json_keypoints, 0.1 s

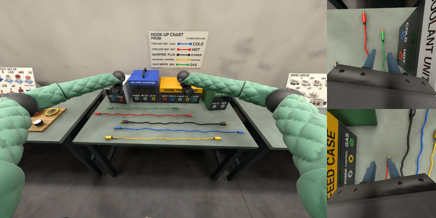R 875 -178 955, 7 -42 -91, -95 -31 7, 33. L 899 452 930, 3 42 -91, 97 -22 -8, 33. Base. Head 3 40. Camera 151 6 1472, 75 4 -66, 5 -100 0
{"right": {"points": [866.4, -127.6, 1063.7, 899.5, -169.4, 953.0, 849.6, -186.0, 956.9]}, "left": {"points": [896.0, 402.0, 1038.5, 924.7, 446.5, 927.6, 873.6, 458.3, 931.7]}, "base": [0.0, 0.0, 0.000], "head": [0.051, 0.703]}

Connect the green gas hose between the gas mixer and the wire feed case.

{"right": {"points": [890.5, -81.6, 1037.4, 922.8, -129.6, 929.0, 871.3, -140.8, 931.4]}, "left": {"points": [902.5, 429.8, 1018.5, 929.3, 480.4, 909.9, 877.0, 486.3, 912.5]}}
